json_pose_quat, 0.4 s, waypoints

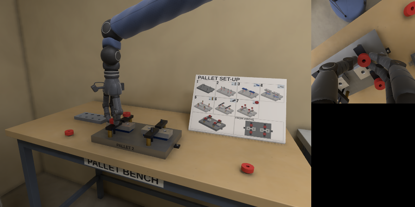R 559 -290 960, 0 0 -100, 79 61 0, 27, tips 0 -25 176, 15 25 177, -15 24 178. Base. Camera -187 -543 1239, 96 10 -26, 10 -99 1
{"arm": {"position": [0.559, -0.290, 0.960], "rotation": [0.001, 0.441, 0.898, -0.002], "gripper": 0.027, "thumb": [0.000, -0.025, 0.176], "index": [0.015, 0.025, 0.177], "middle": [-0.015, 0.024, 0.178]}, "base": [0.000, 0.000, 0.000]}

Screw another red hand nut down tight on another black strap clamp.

{"arm": {"position": [0.559, -0.287, 0.960], "rotation": [-0.001, 0.716, 0.698, -0.002], "gripper": 0.013, "thumb": [0.000, -0.019, 0.174], "index": [0.015, 0.021, 0.176], "middle": [-0.015, 0.019, 0.177]}}
